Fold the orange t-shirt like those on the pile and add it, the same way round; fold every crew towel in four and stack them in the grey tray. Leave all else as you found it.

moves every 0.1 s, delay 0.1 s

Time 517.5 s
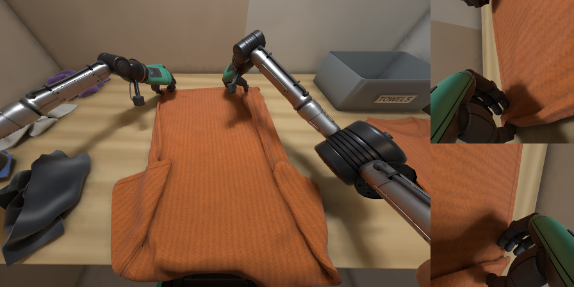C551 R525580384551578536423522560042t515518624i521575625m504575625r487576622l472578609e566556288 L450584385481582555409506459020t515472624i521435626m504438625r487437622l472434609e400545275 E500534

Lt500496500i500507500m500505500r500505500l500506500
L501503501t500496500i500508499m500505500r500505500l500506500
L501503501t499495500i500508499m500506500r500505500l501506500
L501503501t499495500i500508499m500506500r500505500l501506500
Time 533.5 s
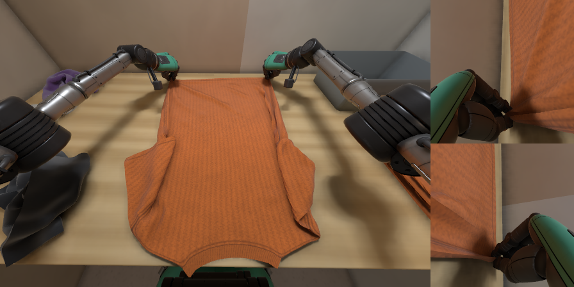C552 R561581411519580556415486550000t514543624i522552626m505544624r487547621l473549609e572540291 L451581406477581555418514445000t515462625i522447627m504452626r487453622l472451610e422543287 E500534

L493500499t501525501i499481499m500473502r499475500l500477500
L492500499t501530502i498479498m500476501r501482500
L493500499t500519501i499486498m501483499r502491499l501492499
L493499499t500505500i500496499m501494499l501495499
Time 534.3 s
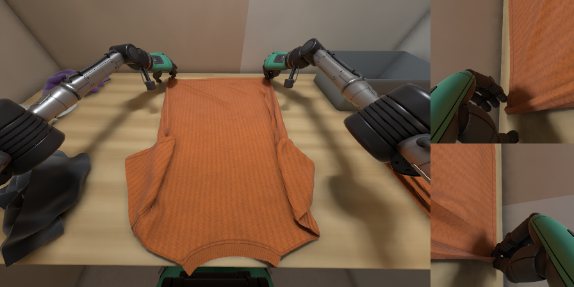C552 R562581411519580556415486550000t514543624i522552626m505544624r487547621l473549609e572540291 L446581406477580555418514445043t515483624i521424625m504424625r488424622l472422609e419543286 E500534

L497491499
hold
L499497500
L499499500
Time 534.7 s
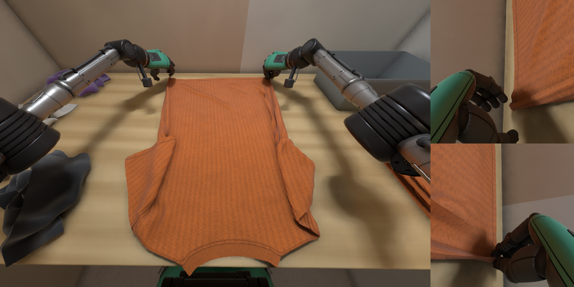C552 R561581411519580556415486550000t514543624i522552626m505544624r487547621l473549609e572540291 L444578406477580555418514445042t515482624i521425625m504424625r488424622l472422609e418542286 E500534

hold
hold
hold
L500497499499500500500
L501495498
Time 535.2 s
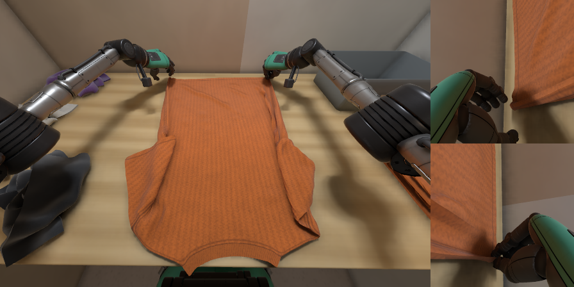C552 R561581411519580556415486550000t514543624i522552626m505544624r487547621l473549609e572540291 L444578406477581555418514445042t515482624i521425625m504425625r488424622l472422609e418542286 E500534

L501490495499499499500
L501486493498499499500e492490498
L501480490497499499500
L504476488496499499500
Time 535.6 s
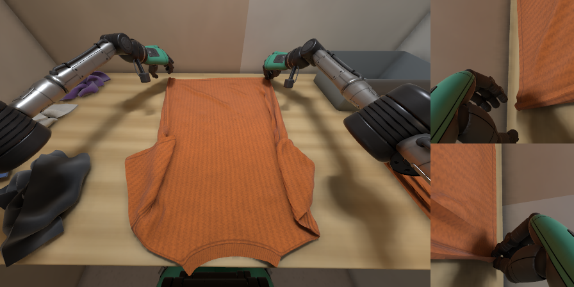C552 R562581411519580556415486550000t514543624i522552626m505544624r487547621l473549609e572540291 L444575404477582553418514444042t515482624i521425625m504425625r488424622l472422609e416540285 E500534

L504476484495499498500
L506476480495499498500
L507479474494500498500
L509481469494500497500
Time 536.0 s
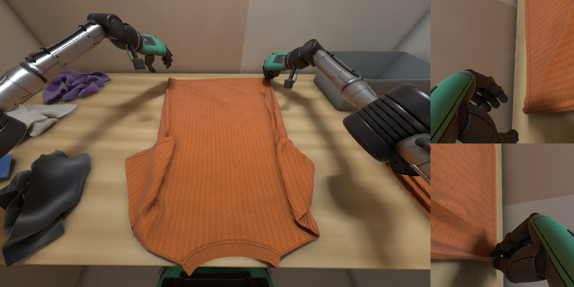C552 R561581411519580556415486550000t514543624i522552626m505544624r487547621l473549609e571540291 L446565396479586547419512442042t515482624i521425625m504425625r488424622l472422609e411536283 E500534

L512483465494500497500
L514485462494500497500
L516486459493501497500e481493486
L517487457493501497500e482492486
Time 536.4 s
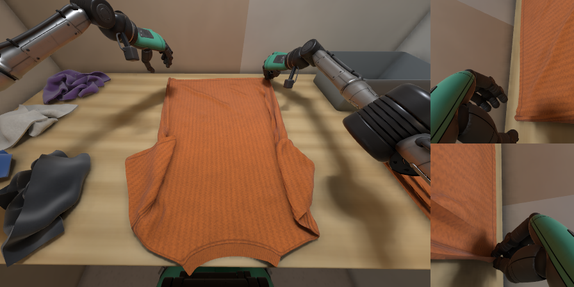C551 R561581411519580556415486550000t514543624i522552626m505544624r487547621l473549609e572540291 L452558381482590540420510441042t515482624i521425625m504425625r488424622l472422609e403534278 E500534

L519488456493500497500
L521490455493500497500
L522492456493500497500
L522494457494501497500
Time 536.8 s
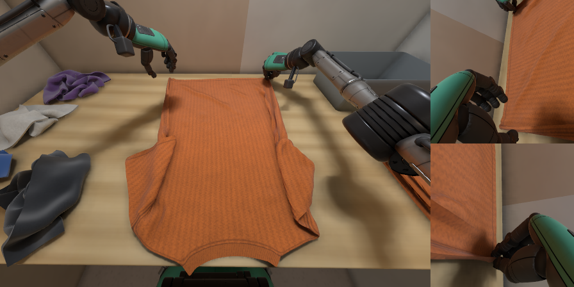C551 R561581411519580556415486550000t514543624i522552626m505544624r487547621l473549609e571540291 L459555365485593533420508441042t515482624i521425625m504425625r488424622l472422609e396532273 E500534

L522495459494501497500
L523496461493501497500e495495495
L524497462493501497500
L525498463493501497500
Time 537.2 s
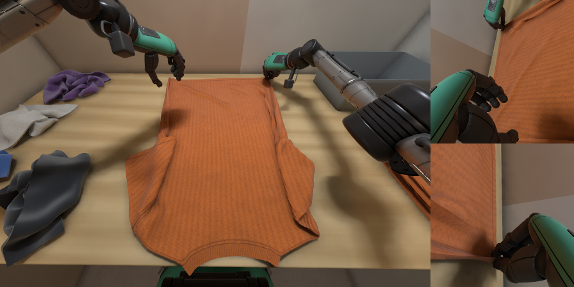C551 R561581411519580556415486550000t514543624i522552626m505544624r487547621l473549609e571540291 L468553348489596525420507441042t515482624i521425625m504425625r488424622l472422609e393531269 E500534

L527498464493501497500
L528498465493501498500
L530498466494501498500
L530498466494501497500
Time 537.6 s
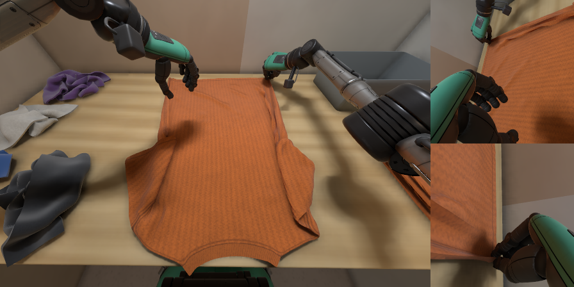C551 R561581411519580556415486550000t514543624i522552626m505544624r487547621l473549609e571540291 L480552331493599515419504441042t515482624i521425625m504425625r488424622l472422609e393530270 E500534

L532498467494501497500e509495509
L531499468494501498500
L531499471494501498500
L528499474495500498500
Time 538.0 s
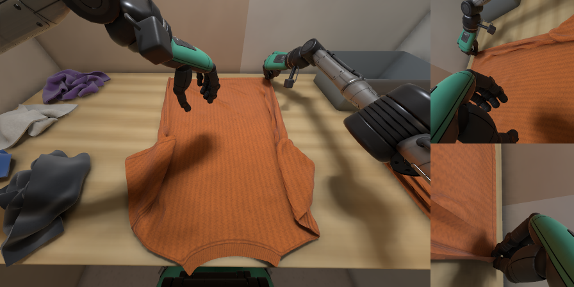C552 R561581411519580556415486550000t514543624i522552626m505544624r487547621l473549609e572540291 L493551318496600508419502442042t515482624i521425625m504425625r488424622l472422609e397528273 E500534

L524499478496500498500
L521499482496501498500
L518499485
L514500489498500499500
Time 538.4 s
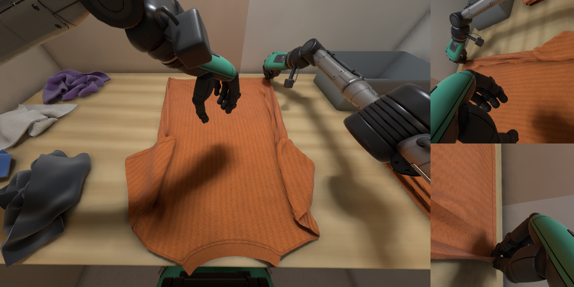C552 R561581411519580556415486550000t514543624i522552626m505544624r487547621l473549609e572540291 L502551310499600502418500442042t515482624i521425625m504425625r488424622l472422609e403527278 E500534

L509500492
L505500495499500499500
L502500498
L501500499
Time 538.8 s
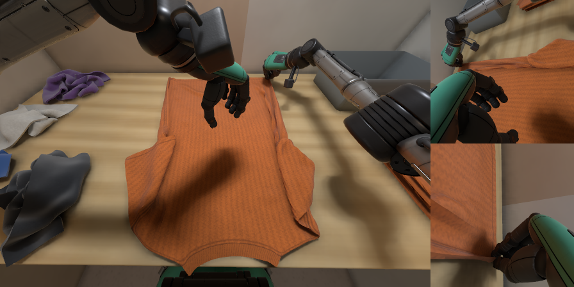C552 R561581411519580556415486550000t514543624i522552626m505544624r487547621l473549609e572540291 L506551306500600500418500442042t515482624i521425625m504425625r488424622l472422609e405527280 E500534

hold
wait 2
R501500499
R502500499 B500499502
R504500499500501500500 B499497504
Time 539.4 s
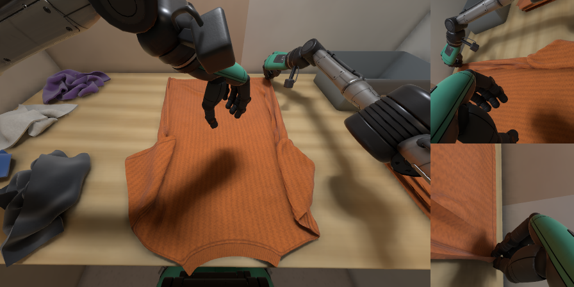C552 R562581411519580556415486550000t514543624i522552626m505544624r487547621l473549609e572540291 L506551306500600500418500442042t515482624i521425625m504425625r488424622l472422609e405527280 E500534

R504499499 B499496506
R506499498500502500500 B499495506
R506499497500502500500 B499494508
R507501497500502500500 B498493510
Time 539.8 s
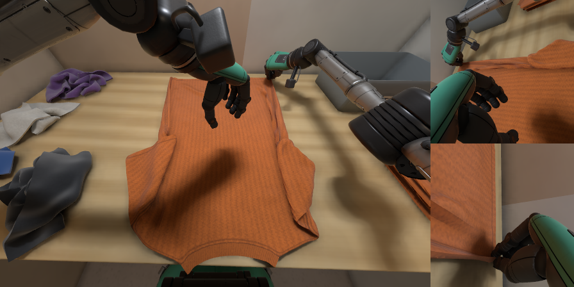C552 R564581411521580556416486552000t514543624i522552626m505544624r487547621l473549609e574541290 L506551306500600500418500442042t515482624i521425625m504425625r488424622l472422609e405527280 E500534

R509500497500502500500 B498492511
R510498496500503500500 B498491512
R511498496500503500500 B497490514
R511500496500503500500 B497489515
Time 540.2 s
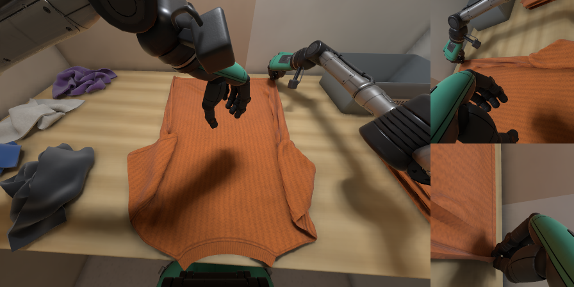C552 R567581409523580555418486555000t514543624i522552626m505544624r487547621l473549609e580543288 L506551306500600500418500442042t515482624i521425625m504425625r488424622l472422609e405527281 E500534

R511500495500503500500e513499495 B497488516
R513500495500503500500e515499494 B497487517
R514499495500503500500e515500493 B497486518
R515500493500504500500e515502493 B497486519
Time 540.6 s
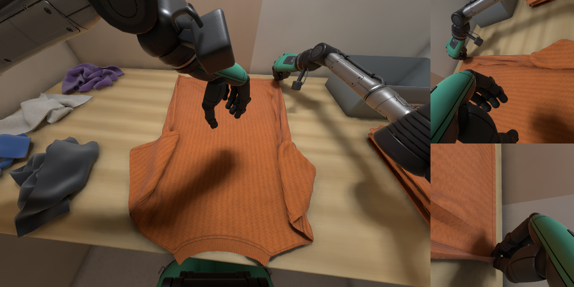C552 R572581407525580554420486558000t514543624i522552626m505544624r487547621l473549609e585543286 L506551306500600500418500442042t515482624i521425625m504425625r488424622l472422609e405527281 E500534

R515499493500504500500e515500492 B496485520
R515500492500504500500 B496485521
R515499492500504500500 B496484522
R516499493500505500500 B496484522
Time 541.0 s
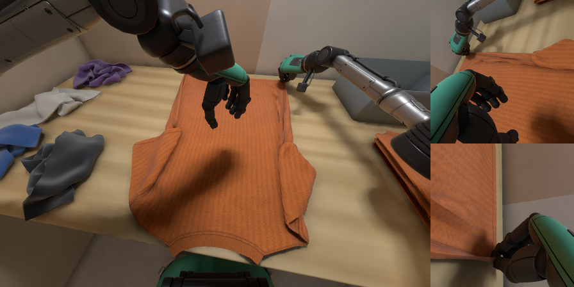C551 R578581405528580552423486562000t514543624i522552626m505544624r487547621l473549609e592544283 L506551306500600500418500442042t515482624i521425625m504425625r488424622l472422609e405527280 E500534

R516500492500505500500 B496483523
R516499491500505500500 B496483523
R516499490500504500500 B496482524
R516500490500504500500 B496482524
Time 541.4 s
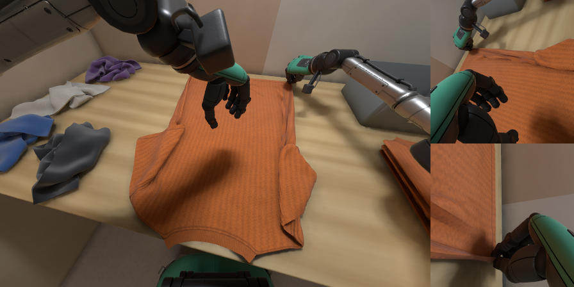C552 R585581401532580550428486568000t514543624i522552626m505544624r487547621l473549609e597544279 L506551306500600500418500442042t515482624i521425625m504425625r488424622l472422609e405527281 E500534

R516500490500505500500 B496482524
R516500490500505500500 B495482524
R515499490500505500500 B495482524
R516499489500505500500 B496483524
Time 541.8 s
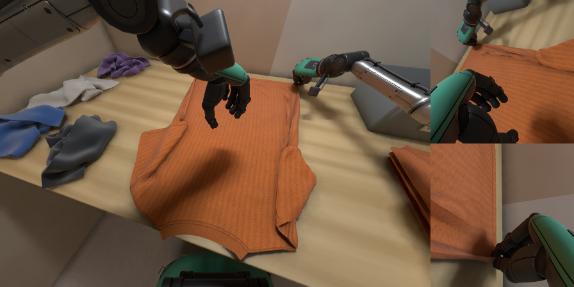C552 R592581397535580548433486573000t514543624i522552626m505544624r487547621l473549609e603544274 L506551306500600500418500442042t515482624i521425625m504425625r488424622l472422609e405527281 E500534

R515499489500505500500 B496483523
R514500490499504500500 B496483523
R514500489499504501500 B496483523
R514499489500504501500 B496484522
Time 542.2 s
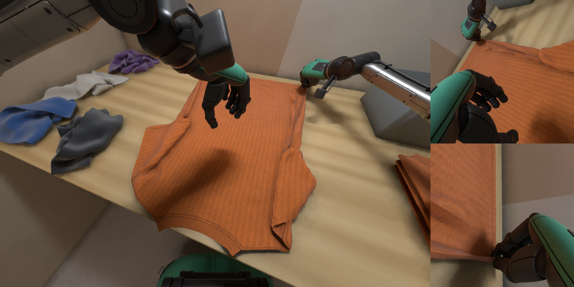C552 R597581393538580546437486576000t514543624i522552626m505544624r487547621l473549609e608543271 L506551306500600500418500442042t515482624i521425625m504425625r488424622l472422609e405527280 E500534

R513500489500505500500 B496484521
R512499490500504500500 B496485520
R512499490500504500500 B497485520
R511500490500504500500 B497486519
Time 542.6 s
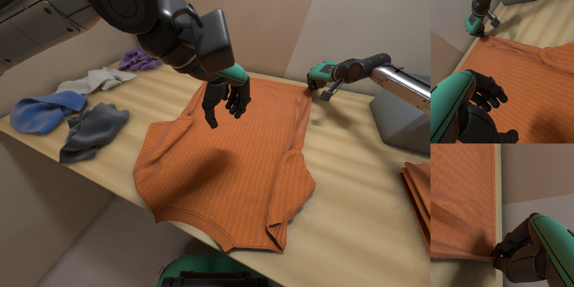C552 R603581388540581543442486581000t514543624i522552626m505544624r487547621l473549609e611543266 L506551306500600500418500442042t515482624i521425625m504425625r488424622l472422609e405527281 E500534

R510500490500504500500 B497487518
R510500491500503500500 B497488517
R509498491500503500500 B497488516
R508499492500503500500 B497489515
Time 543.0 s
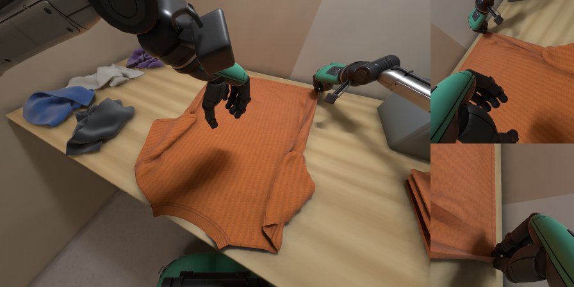C551 R608581384542581541447485583000t514543624i522552626m505544624r487547621l473549609e615543262 L506551306500600500418500442042t515482624i521425625m504425625r488424622l472422609e405527281 E500534

R508501493500503500500 B497490513
R506500493 B498491512
R506500494500502500500 B498492510
R505500495e504494496 B498494509
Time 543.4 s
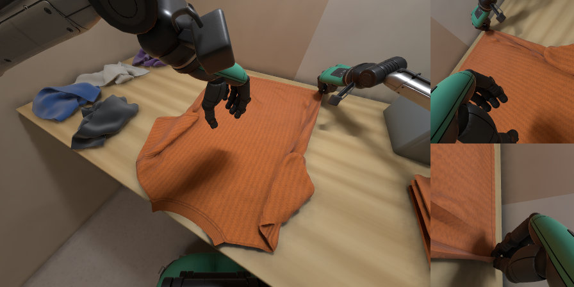C551 R611581381544581540450485585000t514543624i522552626m505544624r487547621l473549609e617543260 L506551306500600500418500442042t515482624i521425625m504425625r488424622l472422609e405527281 E500534

R504500496499502500500e502496498 B498495508
R503498496 B499495506
R501500497500501500500 B500496504
R502500498 B500498503
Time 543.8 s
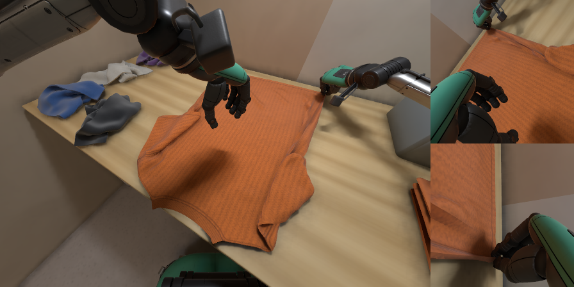C551 R612581380545581538452486586000t514543624i522552626m505544624r487547621l473549609e618542259 L506551306500600500418500442042t515482624i521425625m504425625r488424622l472422609e405527280 E500534

hold
hold
hold
R501500500
